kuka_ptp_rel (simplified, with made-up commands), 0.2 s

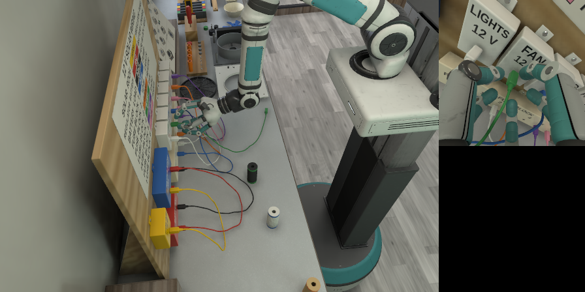R joints 8 54 122 -9 -65 108, 667 -51 251, 93 1 -36, -10 -95 -29, 44, tips 0 -30 147, 29 -9 146, 18 25 146, -17 24 146, -29 -9 146. Torso joints 922. Base. Camera 561 767 1059, -1 -65 -76, -100 8 -5

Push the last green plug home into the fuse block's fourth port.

PTP_REL {A1 0.18, A2 -4.60, A3 3.35, A4 -0.31, A5 2.97, A6 0.21}
GRIP(46.6)
SET_middle({middle_x -0.5, middle_y -1.3, middle_z 1.0})
